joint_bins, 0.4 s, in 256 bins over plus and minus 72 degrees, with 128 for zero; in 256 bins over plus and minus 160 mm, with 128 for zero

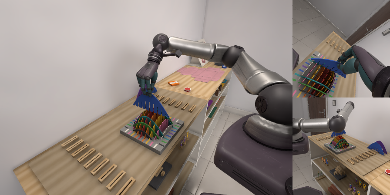R joints 43 81 104 93 -46 79 -56, 472 151 234, -2 9 -100, -31 95 9, 0, tips 15 39 124, 24 51 126, 6 51 125, -10 43 56, -22 42 51. Torso joints 663. Base. Camera 14 503 524, 71 -52 -48, -61 -79 -5

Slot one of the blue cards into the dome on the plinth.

129 131 124 130 125 125 126 0 128 128 128 128 128 128 128 128 128 128 128 128 128 128 128 128 128 128 128
